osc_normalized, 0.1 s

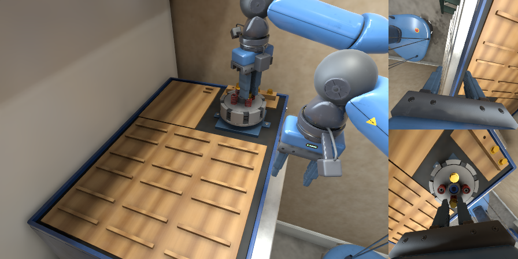R 608 6 121, 0 0 -100, -41 -91 0, 22. L 426 189 82, 14 -1 -99, 96 25 13, 52. Base. Camera 384 557 476, 47 -61 -64, -82 -57 -6

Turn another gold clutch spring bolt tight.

[0.001, 0.000, -0.003, 0.001, 0.000, 0.009, 0.81, 0.000, 0.000, 0.000, 0.000, 0.000, 0.000, -0.10, 0.000, 0.000, 0.000]
